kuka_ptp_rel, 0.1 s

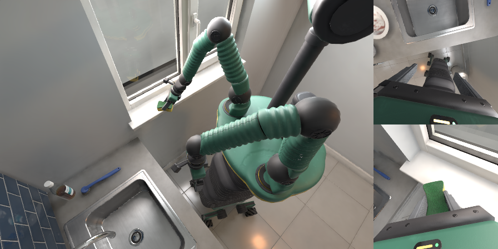R joints 40 22 3 138 -39 -12 23, 420 -415 1153, 48 -17 -86, -34 -94 0, 48. L joints -14 5 4 126 0 49 18, 368 100 1251, 0 0 -100, 0 -100 0, 110. Torso joints 883. Base. Camera 463 349 2010, -14 -56 -82, -97 24 0

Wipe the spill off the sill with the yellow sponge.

R: PTP_REL {A1 3.60, A2 -0.29, A3 -0.13, A4 0.49, A5 -2.48, A6 -0.46, A7 0.36}
R: GRIP(46.0)
